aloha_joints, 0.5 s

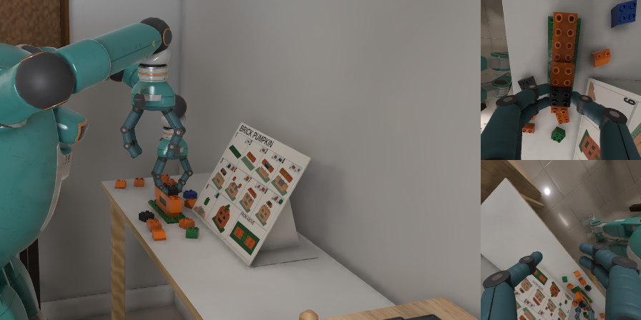R joints 85 96 -49 126 113 -98 -103, 337 -307 326, 1 1 -100, -92 39 -1, 56, tips 0 -37 146, 12 36 147, -12 36 147. L joints 82 62 -80 110 -97 75 79, 429 191 87, -1 0 -100, 97 23 -1, 26, tips 0 21 144, 12 -22 146, -12 -22 146. Torso joints 470. Base. Camera 234 -1679 681, 20 94 -26, 98 -19 4
[1.429, 1.078, -1.398, 1.916, -1.693, 1.317, 1.387, 0.21, 0.000, 0.021, 0.144, 0.012, -0.022, 0.146, -0.012, -0.022, 0.146, 1.482, 1.678, -0.849, 2.200, 1.977, -1.711, -1.790, 0.45, 0.000, -0.037, 0.146, 0.012, 0.036, 0.147, -0.012, 0.036, 0.147, 0.470, 0.000, 0.000, 0.000]

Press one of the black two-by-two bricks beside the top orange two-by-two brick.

[1.412, 1.066, -1.407, 1.904, -1.713, 1.302, 1.387, 0.08, 0.000, -0.003, 0.134, 0.012, -0.002, 0.139, -0.012, -0.004, 0.139, 1.486, 1.676, -0.847, 2.197, 1.977, -1.714, -1.790, 0.45, 0.000, -0.037, 0.146, 0.012, 0.036, 0.147, -0.012, 0.036, 0.147, 0.469, 0.000, 0.000, 0.000]
